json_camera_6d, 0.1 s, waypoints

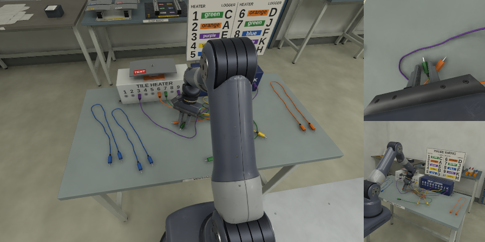R 7 17 805, -18 83 53, -87 -38 30, 22. Base. Head -9 50. Camera 648, 1 -64 -77
{"arm": {"position": [0.007, 0.017, 0.805], "rotation": [-0.450, 0.405, -0.796, -0.875, -0.380, 0.301], "gripper": 0.022}, "base": [0.000, 0.000, 0.000], "head": [-0.151, 0.879]}

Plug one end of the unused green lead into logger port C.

{"arm": {"position": [0.007, 0.015, 0.807], "rotation": [-0.444, 0.414, -0.795, -0.880, -0.369, 0.300], "gripper": 0.000}, "base": [0.000, 0.000, -0.001], "head": [-0.152, 0.874]}
